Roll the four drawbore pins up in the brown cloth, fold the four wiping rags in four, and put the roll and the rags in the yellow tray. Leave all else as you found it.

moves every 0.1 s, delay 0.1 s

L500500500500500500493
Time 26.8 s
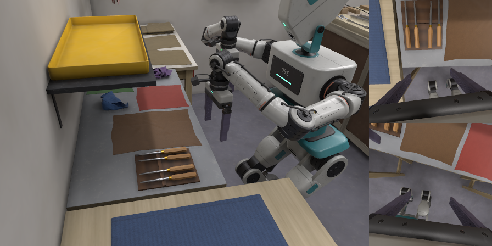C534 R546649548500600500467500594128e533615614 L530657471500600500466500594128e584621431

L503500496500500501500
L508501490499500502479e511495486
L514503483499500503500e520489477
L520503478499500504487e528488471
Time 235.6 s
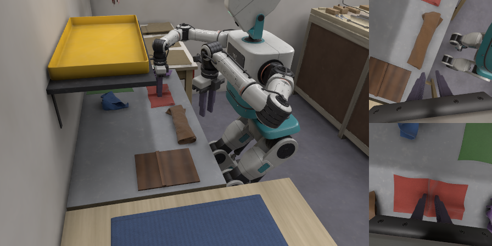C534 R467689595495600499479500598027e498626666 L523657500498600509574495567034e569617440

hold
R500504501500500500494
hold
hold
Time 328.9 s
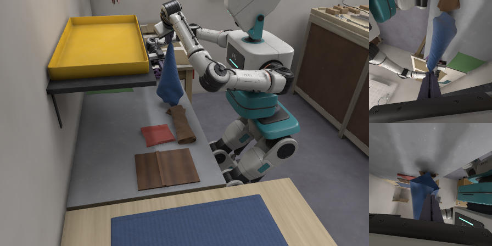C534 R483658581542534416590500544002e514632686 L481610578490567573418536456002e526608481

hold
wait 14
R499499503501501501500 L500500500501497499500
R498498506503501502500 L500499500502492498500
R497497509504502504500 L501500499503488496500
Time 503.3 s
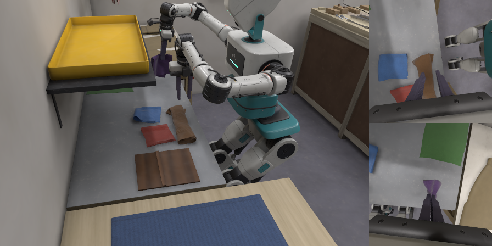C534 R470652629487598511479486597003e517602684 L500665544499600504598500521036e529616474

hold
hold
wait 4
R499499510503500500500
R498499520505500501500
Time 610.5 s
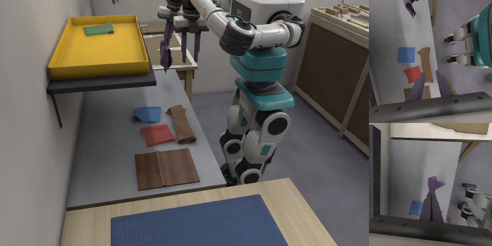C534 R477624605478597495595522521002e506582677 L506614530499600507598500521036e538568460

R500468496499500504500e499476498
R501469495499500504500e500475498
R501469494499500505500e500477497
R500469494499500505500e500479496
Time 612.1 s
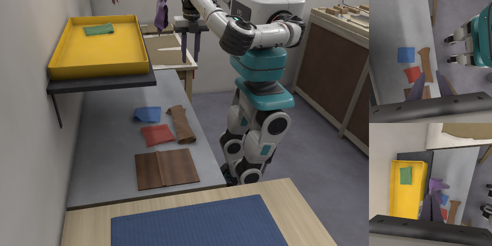C534 R474569591448585489583553518002e510541668 L506614530499600507598500521036e538567460

R487476484498500507500
R487479484498500507500
R486483483498500508500
R484487483499500507500
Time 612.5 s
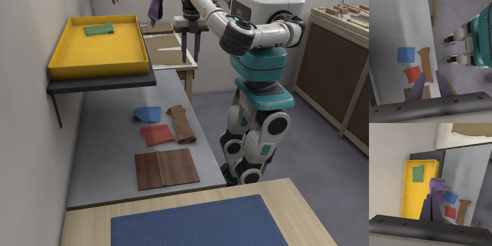C534 R469558584439578487577562516002e510536661 L506614530499600507598500521036e538568460

R481490482499500506500
R478491480498500506500
R475491479498500507500
R474492479499500507500
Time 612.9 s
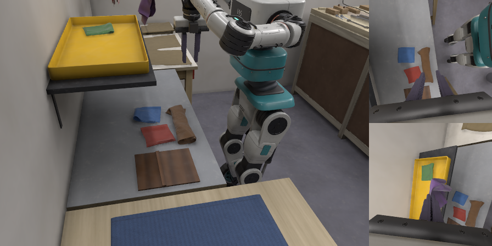C534 R462554577433573486571568515002e508534654 L506614530499600506598500521036e538567460

R473493479499500507500
R472494480498499507500
R471496482498499506500
R471497484498500506500
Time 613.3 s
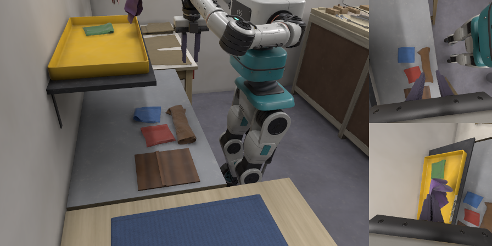C534 R449550566426565484564576514002e505534647 L506614530499600506598500521036e538567460

R472498485499500505500
R473500486499500504500
R472501487499500504500
R471502488499500504500
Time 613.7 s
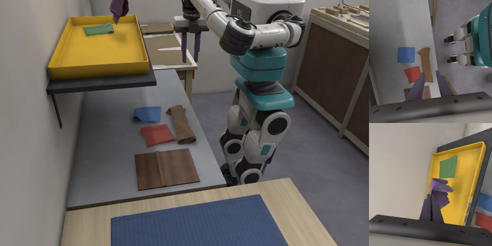C534 R436549560422560483559580512002e503536640 L506614530499600506598500521036e538567460

R471503487499500504500
R471504487499500504500
R471505489499500504500
R471505490499499504500
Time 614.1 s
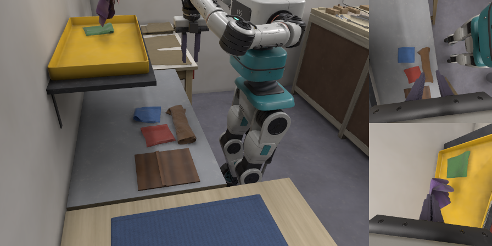C534 R425551555419557483555582512002e500539633 L506614530499600506598500521036e538567460

R471505491499499503500
R471506492499500503500
R472508493499500504500
R472509493499500504500
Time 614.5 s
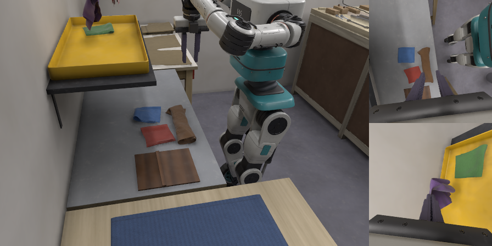C534 R411553550417553482552585511002e498542626 L506614530499600506598500521036e538567460

R472511494499500504500
R474513494
R480512496499500503500
R487508497
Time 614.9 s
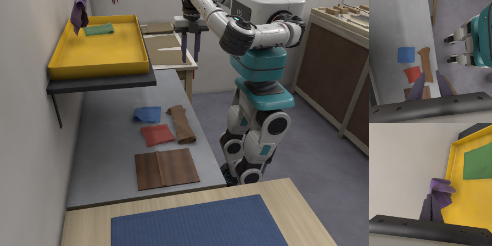C534 R398558547415549482548587510002e497547619 L506614530499600506598500521036e538567460

R494504499
R498501500
hold
hold
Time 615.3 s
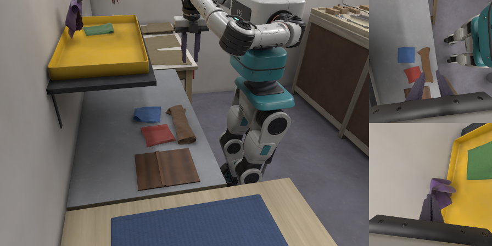C534 R395561547414547481546588509002e496550617 L506614530499600507598500521036e538567460

hold
hold
hold
hold
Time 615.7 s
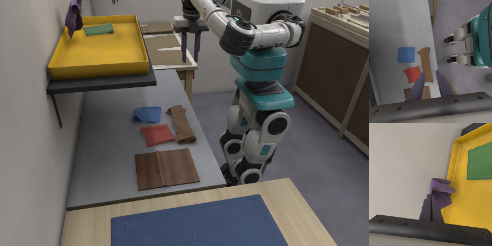C534 R395561547414547481546588509002e496549617 L506614530499600507598500521036e539568460

hold
hold
hold
hold
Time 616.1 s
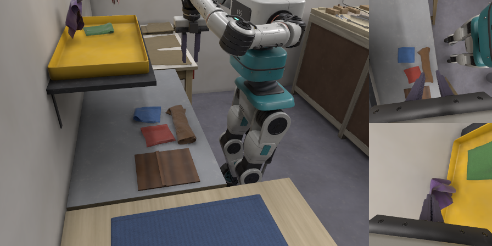C534 R395561547414547481546588509002e496549617 L506614530499600507598500521036e539568460

hold
hold
hold
hold
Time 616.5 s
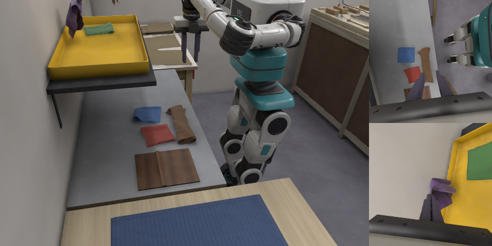C534 R395561547414547481546588509002e496549617 L506614530499600507598500521036e539568460

hold
hold
hold
hold
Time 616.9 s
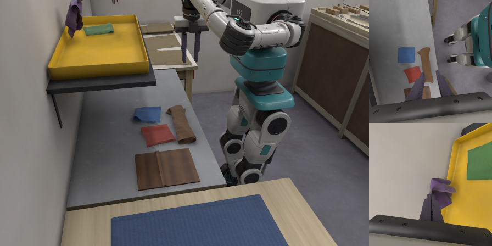C534 R395561547414547481546588509002e496549617 L506614530499600507598500521036e539568460

hold
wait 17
R499503499
R497507499501500499500
R496510499501500498500
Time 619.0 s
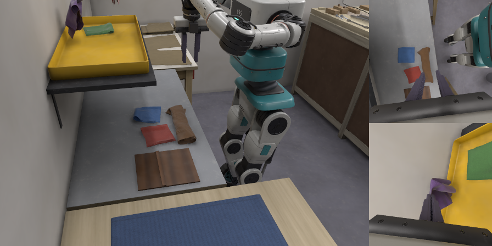C534 R395561547414547481546588509002e496550617 L506614530499600507598500521036e539568460

R497511500
R499512500500500498500
R500512500
R503510500501500498500
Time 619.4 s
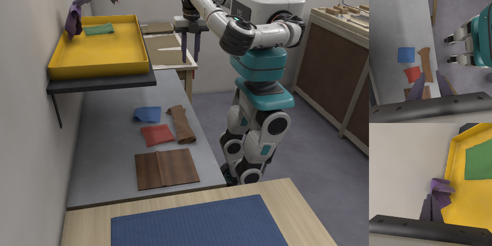C534 R394565546415549482548587510002e496552616 L506614530499600507598500521036e539568460

R504510501501500498500
R506509502500500497500
R507509502500500497500
R508508501501500498500
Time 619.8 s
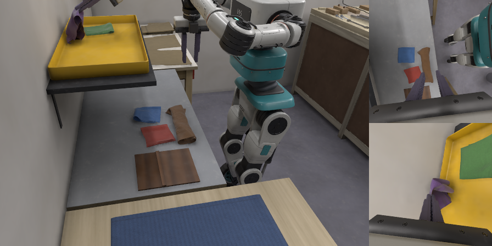C534 R395571547417552482551585511002e495553617 L506614530499600507598500521036e539568460

R508509501501500498500
R508509503501500497500
R509509503500500497500
R510508502500500497500
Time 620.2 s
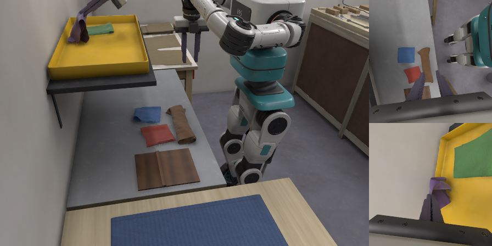C534 R398574547418555483554583512002e494553620 L506614530499600507598500521036e539568460

R510508502501500497500
R511508502
R511509502501500498500
R511509503501500497500
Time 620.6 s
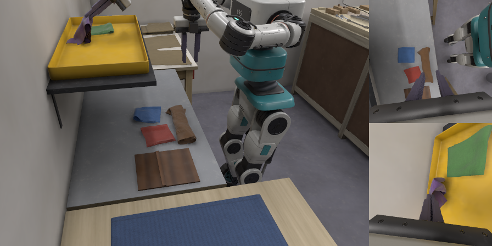C534 R403578548421559483557581512002e494553624 L506614530499600507598500521036e539568460

R510510502500500496500
R510510502500500496500
R511511502501500497500
R511511502501500497500
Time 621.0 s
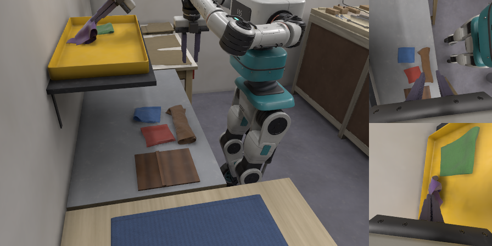C534 R408582549424562483561578513002e494554626 L506614530499600507598500521036e539568460

R510511503501500496500
R510511502501500496500
R510510502501500497500
R510510503501500497500
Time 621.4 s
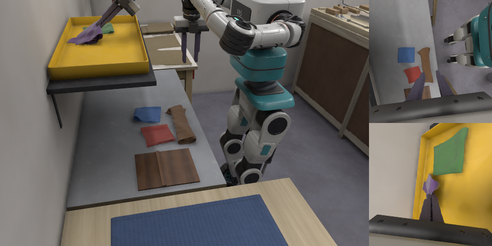C534 R413587550427566484565575514002e493554628 L506614530499600507598500521036e539568460

R509510502500500497500
R509510501500500497500
R509510501501500497500
R508510502501500497500
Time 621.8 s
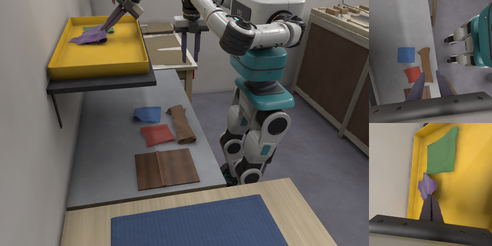C534 R417591551429569485568572514002e493555630 L506614530499600507598500521036e539568460

R508510502
R506508502500500498500
R504505501
R502502500
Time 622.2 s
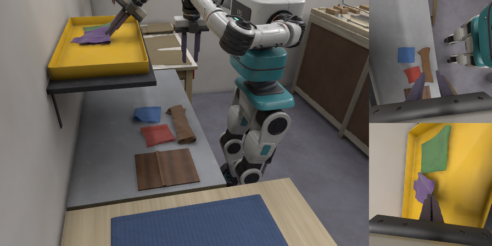C534 R420595552431571485570570515002e493556632 L506614530499600507598500521036e539568460

hold
hold
hold
R497493499
R493484498500500501500
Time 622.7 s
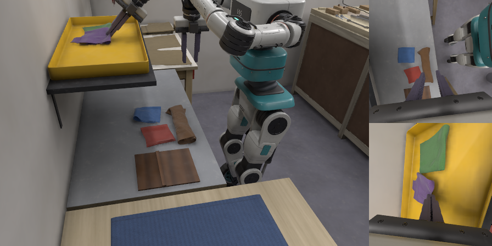C534 R420596552432572485570569515002e493557632 L506614530499600507598500521036e539568460

R491476498500500502500
R489471498499500503500
R489468498499500503500
R490467499500500503500
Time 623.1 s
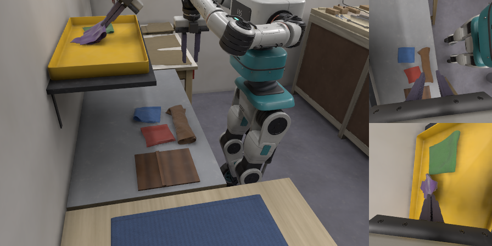C534 R416585551430570485568572515002e494553629 L506614530499600507598500521036e538567460

R491466500500500503500
R492466500499500503500
R494467502499500503500
R498467503500500503500
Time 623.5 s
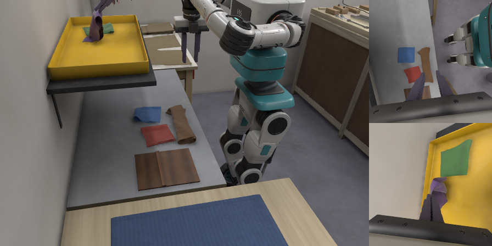C534 R413572551428567484566574514002e496548625 L506614530499600507598500521036e538567460

R504466505
R509465507499500502500
R513469510
R516476512
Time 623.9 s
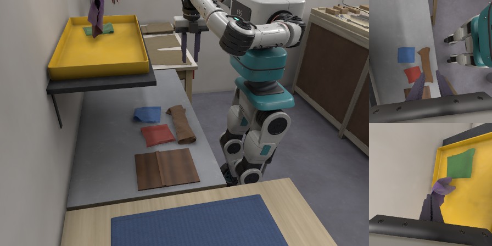C534 R415555554425564484563577514002e499542624 L506614530499600507598500521036e538567460

R519485512
R522492512501501499500
R526495514501501498500
R529496515501500497500
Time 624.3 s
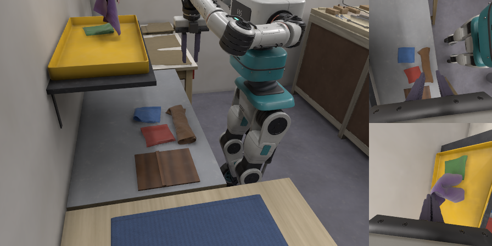C534 R422549558425564484563577513002e501538631 L506614530499600507598500521036e539568460

R531497516
R532498517500500498500
R533499517500500497500
R532500517501500496500
